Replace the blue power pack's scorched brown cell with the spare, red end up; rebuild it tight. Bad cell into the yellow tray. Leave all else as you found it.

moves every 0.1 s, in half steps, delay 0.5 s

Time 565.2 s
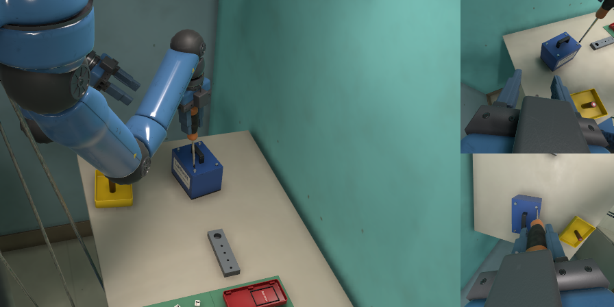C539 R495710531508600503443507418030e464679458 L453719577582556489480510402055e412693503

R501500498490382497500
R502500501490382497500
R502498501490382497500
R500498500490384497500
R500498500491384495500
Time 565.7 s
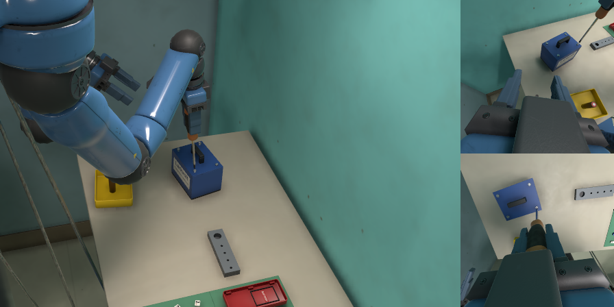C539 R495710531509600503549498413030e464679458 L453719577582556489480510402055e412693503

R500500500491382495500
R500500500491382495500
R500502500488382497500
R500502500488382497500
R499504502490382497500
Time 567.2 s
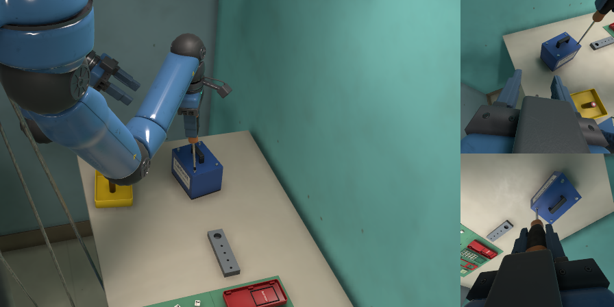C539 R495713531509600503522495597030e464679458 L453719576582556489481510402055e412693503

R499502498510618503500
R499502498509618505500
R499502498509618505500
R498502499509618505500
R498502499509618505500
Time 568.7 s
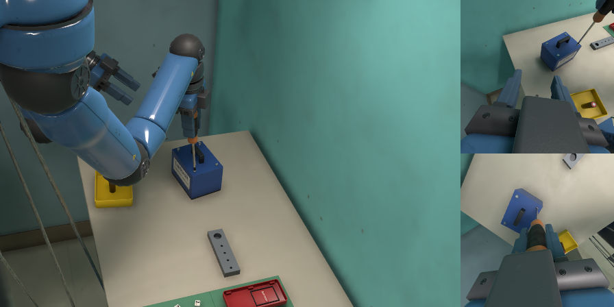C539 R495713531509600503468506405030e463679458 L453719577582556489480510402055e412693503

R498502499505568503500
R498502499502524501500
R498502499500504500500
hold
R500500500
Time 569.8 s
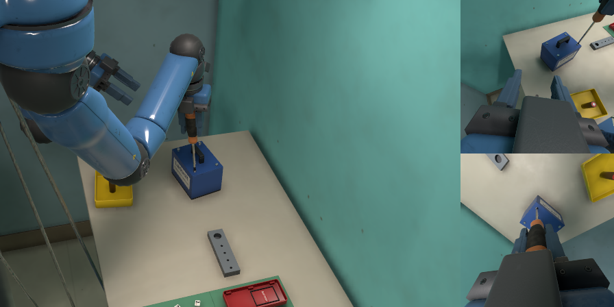C539 R495713531509600503402508518030e464679458 L453719576582556489481510402055e412693503

R500498500490382497500
R501500498490382497500
R501500498491382495500
R501498498491382495500
R498498499490382497500
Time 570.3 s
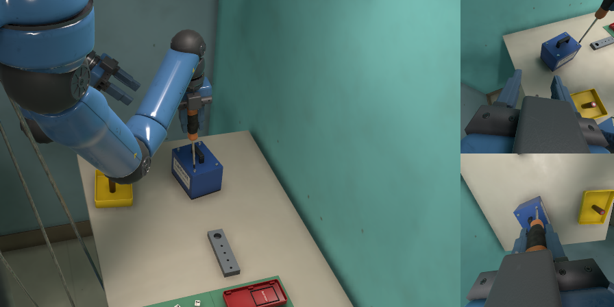C539 R495711531508600503409508460030e464678458 L453719577582556489480510402055e412693503

R500500500490382497500
R501500498490382497500
R501500498488382497500
R500498500489382495500
R500498500491382495500
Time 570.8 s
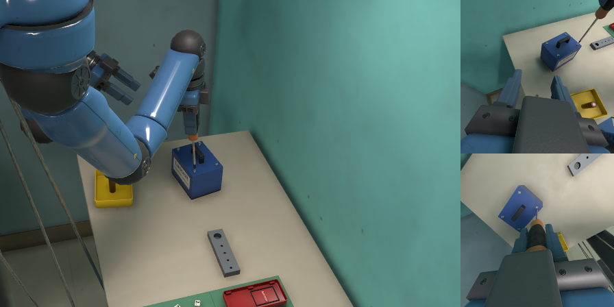C539 R495711531508600503496503400030e464679458 L453719577582556489480510402055e412693503

R500498500490382497500
R502500501490384497500
R502500501490382497500
R500500500490382497500
R500500500491382495500
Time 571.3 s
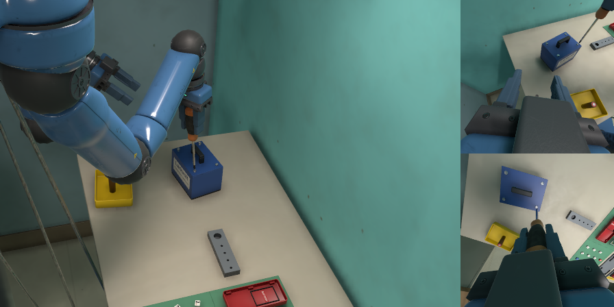C539 R495711531508600502588494452030e464678458 L453719577582556489480510402055e412693503

R500502500491382495500
R499504502490382497500
R499504502490390497500
R500508500494432498500
R498512499500484500500
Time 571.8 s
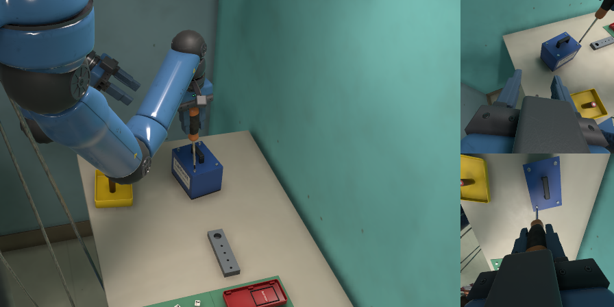C539 R495711531508600503587492549030e464678458 L453719577582556489480510402055e412693503

R501508498504546501500
R501504498508594502500
R501502498510614503500
R499502498510618503500
R501502498509618505500
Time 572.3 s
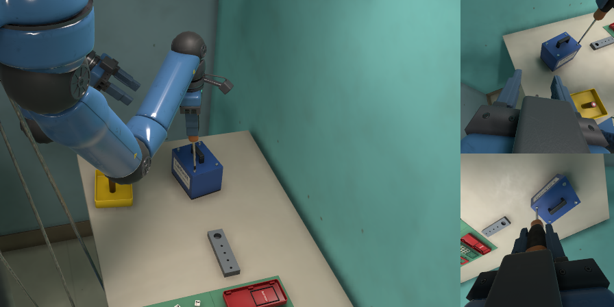C539 R495712531508600503499497600030e464679458 L453719577582556489481510402055e412693503

R501502498509618505500
R499502498507618504500
R499502498507618504500
R499502498509618505500
R499502498509618505500
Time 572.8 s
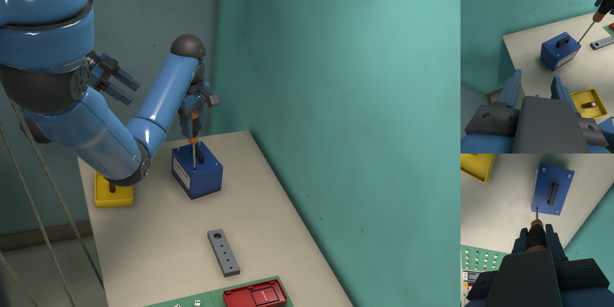C539 R495713531509600504570491571030e464679457 L452719576582556489481510402055e412693503

R498502499509618505500
R498502499509618505500
R498502499509618505500
R498502499509618505500
R498502499509618505500
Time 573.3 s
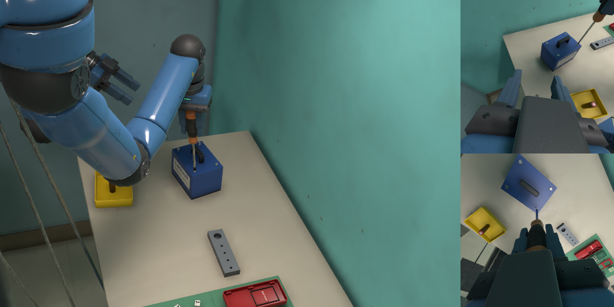C539 R495713531509600503594493467030e464679457 L453719577582556489481510402055e412693503

R498502499509616505500
R500502500509616505500
R500502500511618505500
R500502500511618505500
R500502500509618505500
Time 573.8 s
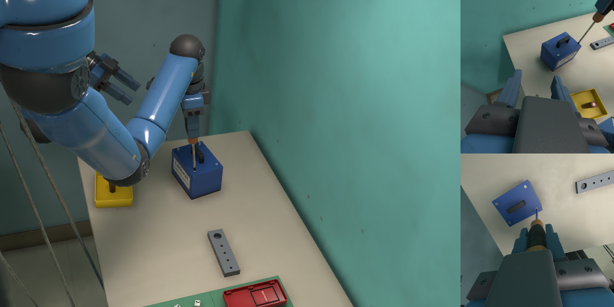C539 R495713531509600503523501403030e463679457 L453719576582556489480510402055e412693503

R500502500509618505500
R500502500509610505500
R498502499505568503500
R498502499502524501500
hold
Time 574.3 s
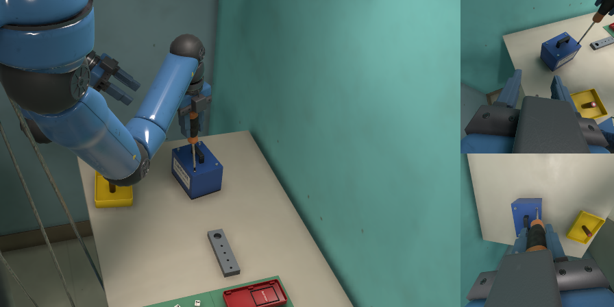C539 R495713531509600503416509446030e464679457 L453719576582556489480510402055e412693503

hold
R500490500
R500482500499492502500
R500484500496450501500
R500492500492406498500
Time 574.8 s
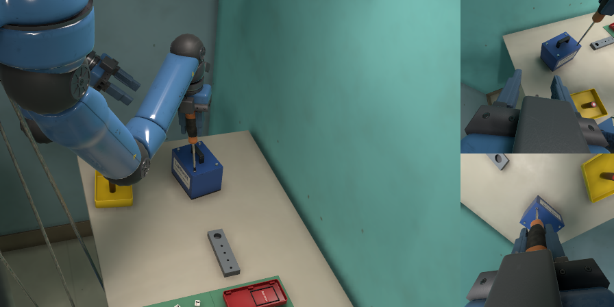C539 R495713531509600503402508518030e464679458 L453719576582556489480510402055e412693503

R500498500490386497500
R498498499490382497500
R499498498490382497500
R501498498491382495500
R500500500491382495500
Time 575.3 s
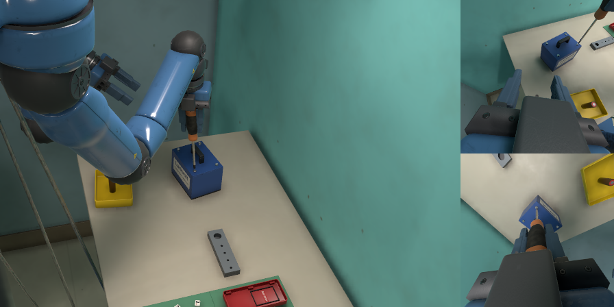C539 R495711531508600503400508502030e464678458 L453719577582556489480510402055e412693503

R500500500490382497500
R501500498490384497500
R501498498490384497500
R500498500490382497500
R500498500490382497500
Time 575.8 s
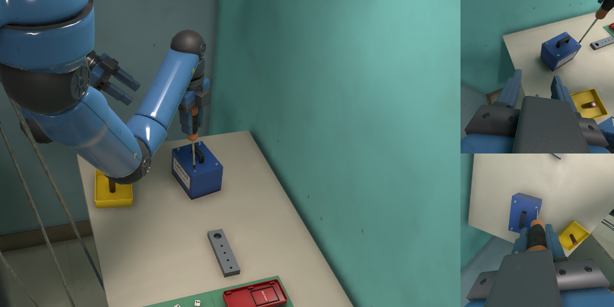C539 R495711531508600503453506412030e464679458 L453719577582556489480510402055e412693503

R500500500491382495500
R500500500491382495500
R500498500489382495500
R500498500488382497500
R500500500490382497500
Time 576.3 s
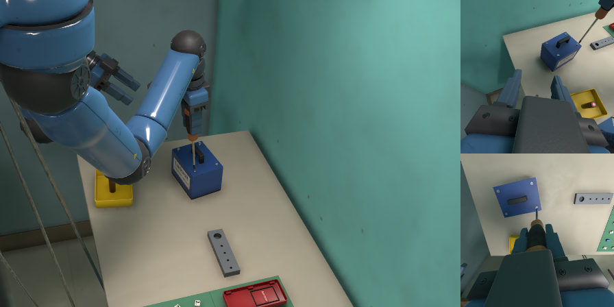C539 R495711531508600503558498419030e464679458 L453719577582556489480510402055e412693503

R502500501490382497500
R500502500491382495500
R500502500491382495500
R500504500490382497500
R500504500490390497500
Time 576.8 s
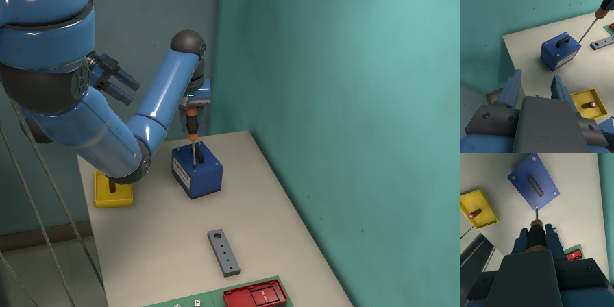C539 R495711531508600503598491517030e464678458 L453719577582556489480510402055e412693503

R500508500494432498500
R500512500498484499500
R500508500504546501500
R499504498508594502500
R499502498510614503500
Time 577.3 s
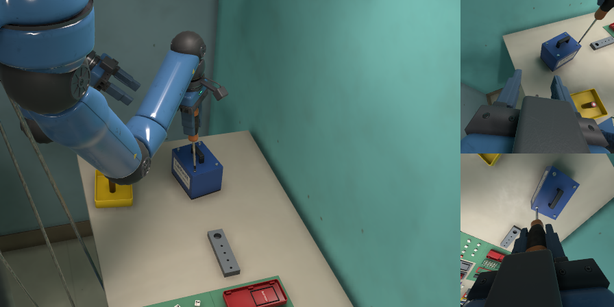C539 R495712531508600503527495596030e464679458 L453719577582556489480510402055e412693503

R501502498510618503500
R501502498509618505500
R501502498509618505500
R499502498509618505500
R499502498509618505500
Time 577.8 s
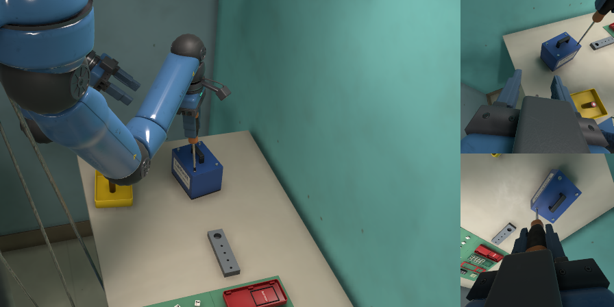C539 R495713531508600503522495597030e464679458 L453719576582556489481510402055e412693503

R499502498509618505500
R498502499509618505500
R498502499509618505500
R498502499509618505500
R498502499509618505500
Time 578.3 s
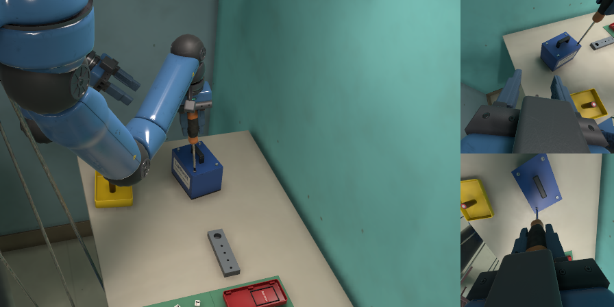C539 R495713531509600503599491512030e464679457 L453719577582556489481510402055e412693503

R498502499509618505500
R498502499509618505500
R498502499509618505500
R498502499509618505500
R500502500509618505500
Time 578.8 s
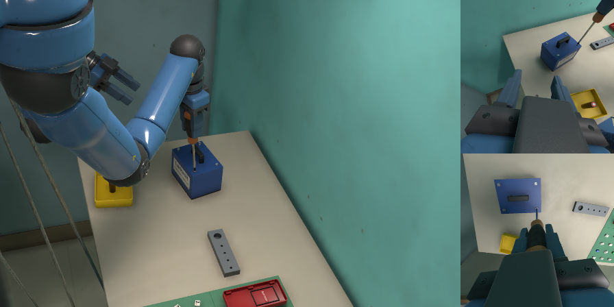C539 R495713531509600503554498416030e463679457 L453719576582556489480510402055e412693503

R500502500511618505500
R500502500511618505500
R500502500509618505500
R500502500509608505500
R498502499505568503500
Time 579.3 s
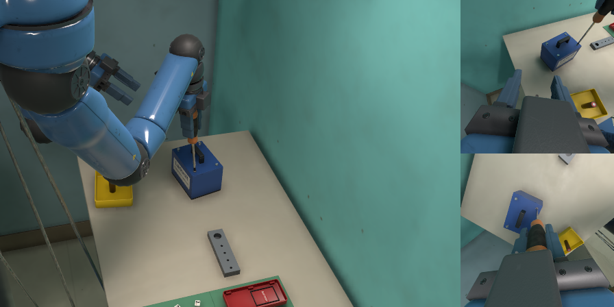C539 R495713531509600503458506410030e463679458 L453719577582556489480510402055e412693503

hold
R498502499500504500500
hold
hold
R500490500
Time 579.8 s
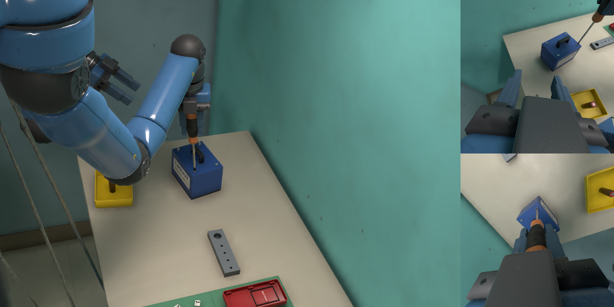C539 R495713531508600503401508507030e464679458 L453719576582556489480510402055e412693503

R500482500499490502500
R500484500496450501500
R500494500492406498500
R498498499490386497500
R499498498490382497500
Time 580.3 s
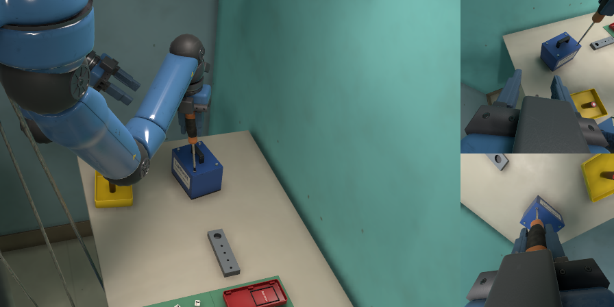C539 R495713531509600503402508519030e463679458 L453719576582556489481510402055e412693503

R501498498490382497500
R500498500490382497500
R500498500491382495500
R500500500491382495500
R501500498490382497500
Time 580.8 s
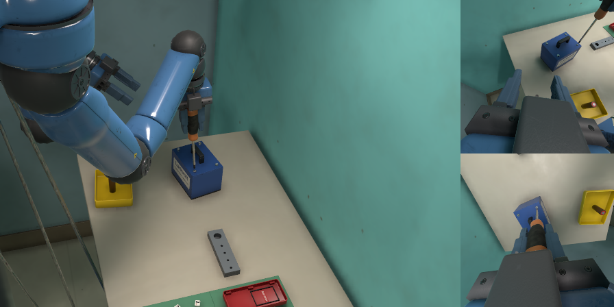C539 R495711531508600503405508471030e464678458 L453719577582556489481510402055e412693503

R501498498490384497500
R501498498490384497500
R500500500490382497500
R500500500490382497500
R500498500491382495500
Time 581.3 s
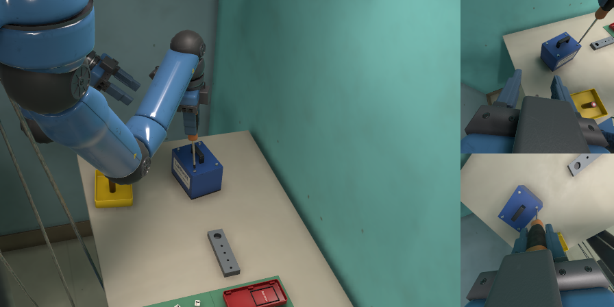C539 R495711531508600503485504401030e464679458 L453719577582556489480510402055e412693503

R500498500491382495500
R500500500489382495500
R500500500488382497500
R500500500490382497500
R500500500490382497500
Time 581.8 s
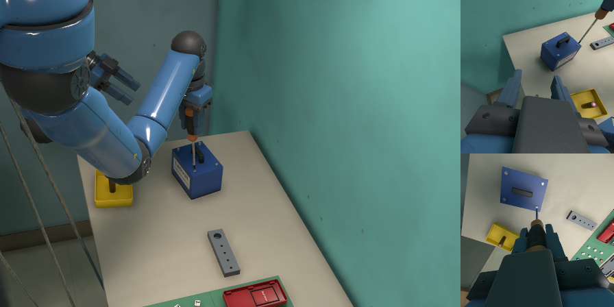C539 R495711531508600503587495452030e464679458 L453719577582556489480510402055e412693503

R500502500491382495500
R500504500491382495500
R500506500490390497500
R500508500494432498500
R500510500500484500500
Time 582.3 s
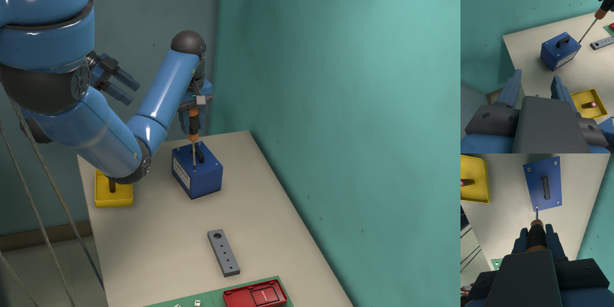C539 R495711531508600503581492558030e464679458 L453719577582556489481510402055e412693503

R500508500504544501500
R501504498508590502500
R501502498510610503500
R501502498509614505500
R500502500507614504500
